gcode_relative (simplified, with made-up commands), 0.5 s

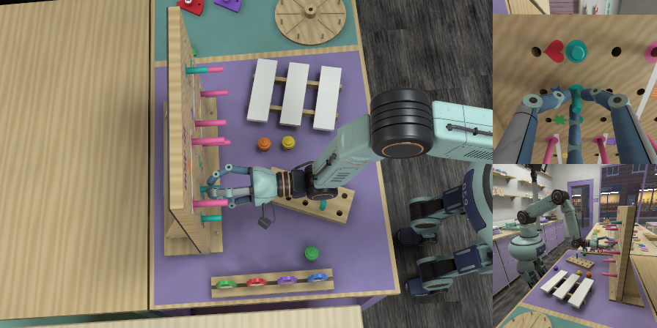R 698 -48 177, 100 -1 1, -1 -50 87, 18, tips 0 -16 146, 16 9 145, -14 8 145. Base. Camera 572 342 1368, 3 -35 -94, -100 6 -6

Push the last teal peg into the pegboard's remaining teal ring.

G91 G1 X-6.3 Y-0.1 Z-0.1 A0.0 B0.0 C0.0 S26.6
M100 (index) -1.8 -1.7 0.8
